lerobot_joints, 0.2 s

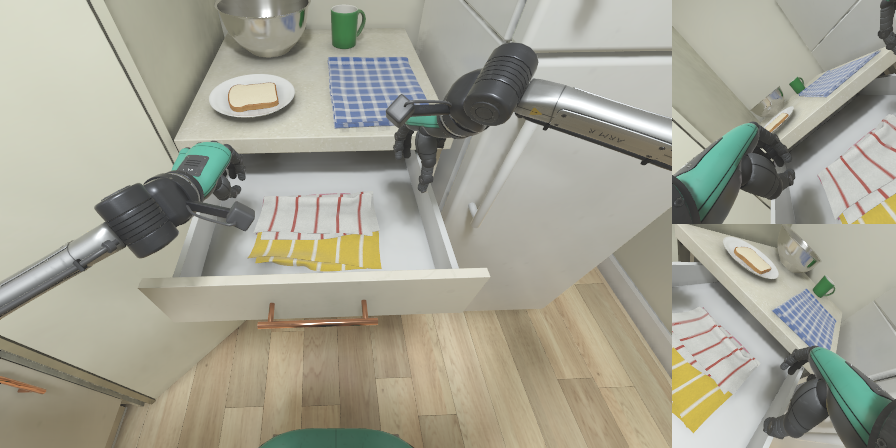R joints 83 51 -78 109 -125 67 -132, 547 -134 144, 0 0 -100, 97 23 0, 73, tips 15 3 124, 24 90 125, 6 91 125, -10 40 66, -21 39 60. L joints 27 57 -39 129 3 -55 61, 527 174 128, 50 -6 -87, -86 10 -50, 10, tips 16 -35 123, 21 -59 125, 4 -61 125, -12 -61 121, -28 -63 110. Torso joints 249. Base. Head 0 44. Camera 132 0 496, 63 0 -78, 0 -100 0
{"right_j1.pos": 82.5, "right_j2.pos": 51.2, "right_j3.pos": -78.1, "right_j4.pos": 109.2, "right_j5.pos": -124.8, "right_j6.pos": 67.2, "right_j7.pos": -132.2, "right_grip.pos": 76, "right_thumb_x.pos": 14.7, "right_thumb_y.pos": 2.5, "right_thumb_z.pos": 124.3, "right_index_x.pos": 23.7, "right_index_y.pos": 90.2, "right_index_z.pos": 125.0, "right_middle_x.pos": 6.2, "right_middle_y.pos": 90.7, "right_middle_z.pos": 125.1, "right_ring_x.pos": -10.0, "right_ring_y.pos": 40.3, "right_ring_z.pos": 66.1, "right_little_x.pos": -21.0, "right_little_y.pos": 39.4, "right_little_z.pos": 59.9, "left_j1.pos": 27.0, "left_j2.pos": 57.4, "left_j3.pos": -38.6, "left_j4.pos": 128.7, "left_j5.pos": 3.0, "left_j6.pos": -54.8, "left_j7.pos": 60.9, "left_grip.pos": 10, "left_thumb_x.pos": 15.5, "left_thumb_y.pos": -35.3, "left_thumb_z.pos": 123.4, "left_index_x.pos": 20.6, "left_index_y.pos": -59.4, "left_index_z.pos": 125.0, "left_middle_x.pos": 4.1, "left_middle_y.pos": -61.1, "left_middle_z.pos": 125.0, "left_ring_x.pos": -12.3, "left_ring_y.pos": -61.2, "left_ring_z.pos": 121.4, "left_little_x.pos": -27.8, "left_little_y.pos": -63.2, "left_little_z.pos": 109.6, "t1.pos": 249.3, "forward.pos": 0.0, "left.pos": 0.0, "turn_left.pos": 0.0, "pan.pos": 0.0, "tilt.pos": 44.0}

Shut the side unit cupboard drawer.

{"right_j1.pos": 82.6, "right_j2.pos": 54.1, "right_j3.pos": -77.6, "right_j4.pos": 112.1, "right_j5.pos": -123.8, "right_j6.pos": 67.6, "right_j7.pos": -132.4, "right_grip.pos": 76, "right_thumb_x.pos": 14.8, "right_thumb_y.pos": 3.3, "right_thumb_z.pos": 124.3, "right_index_x.pos": 23.7, "right_index_y.pos": 90.4, "right_index_z.pos": 125.0, "right_middle_x.pos": 6.1, "right_middle_y.pos": 90.9, "right_middle_z.pos": 125.2, "right_ring_x.pos": -10.0, "right_ring_y.pos": 40.3, "right_ring_z.pos": 66.1, "right_little_x.pos": -21.7, "right_little_y.pos": 39.2, "right_little_z.pos": 59.2, "left_j1.pos": 17.0, "left_j2.pos": 58.8, "left_j3.pos": -36.2, "left_j4.pos": 132.1, "left_j5.pos": -14.8, "left_j6.pos": -51.0, "left_j7.pos": 71.5, "left_grip.pos": 4, "left_thumb_x.pos": 15.5, "left_thumb_y.pos": -34.3, "left_thumb_z.pos": 123.4, "left_index_x.pos": 20.6, "left_index_y.pos": -58.4, "left_index_z.pos": 125.0, "left_middle_x.pos": 4.1, "left_middle_y.pos": -62.1, "left_middle_z.pos": 125.0, "left_ring_x.pos": -12.4, "left_ring_y.pos": -61.2, "left_ring_z.pos": 121.4, "left_little_x.pos": -27.8, "left_little_y.pos": -63.1, "left_little_z.pos": 109.6, "t1.pos": 249.1, "forward.pos": 0.0, "left.pos": 0.2, "turn_left.pos": 0.0, "pan.pos": 0.0, "tilt.pos": 44.1}
